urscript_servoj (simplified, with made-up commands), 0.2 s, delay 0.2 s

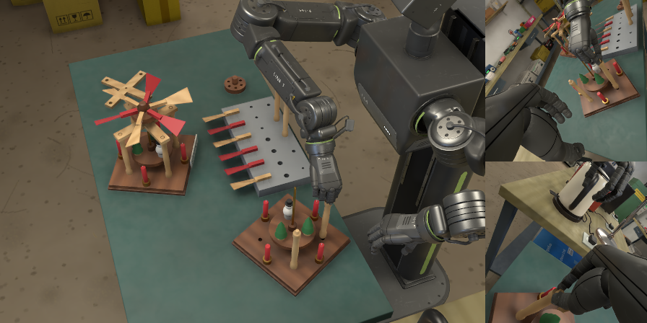R joints 108 7 -99 113 86 -42 31, 327 172 184, -2 3 -100, 14 99 3, 0, tips 14 29 105, 13 46 106, 5 37 57, -8 34 51, -18 34 46. L joints 63 124 -50 129 134 -63 -38, 295 372 264, 0 0 -100, -71 70 -1, 36, tips 12 -15 104, 18 -63 105, 3 -64 105, -10 -64 102, -23 -66 92. Torso joints 665. Base. Camera 764 866 1233, -21 -62 -75, -94 33 -1
right: servoj([1.8776, 0.1214, -1.7226, 1.9700, 1.4952, -0.7276, 0.5494])
right: rq_move(255)
right: set_thumb([0.014, 0.029, 0.105])
right: set_index([0.013, 0.046, 0.106])
right: set_middle([0.005, 0.037, 0.057])
right: set_ring([-0.008, 0.034, 0.051])
right: set_little([-0.018, 0.034, 0.046])
left: servoj([1.1077, 2.1577, -0.8673, 2.2521, 2.3402, -1.1075, -0.6614])
left: rq_move(142)
left: set_thumb([0.012, -0.015, 0.104])
left: set_index([0.018, -0.063, 0.105])
left: set_middle([0.003, -0.064, 0.105])
left: set_ring([-0.010, -0.064, 0.102])
left: set_little([-0.023, -0.066, 0.092])
set_torso([0.665])
set_base([0.000, 0.000, 0.0000])

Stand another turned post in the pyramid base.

right: servoj([1.8690, 0.1234, -1.7273, 1.9715, 1.4860, -0.7193, 0.5527])
right: set_thumb([0.014, 0.036, 0.103])
right: set_index([0.014, 0.039, 0.104])
left: rq_move(141)
left: set_ring([-0.010, -0.065, 0.102])
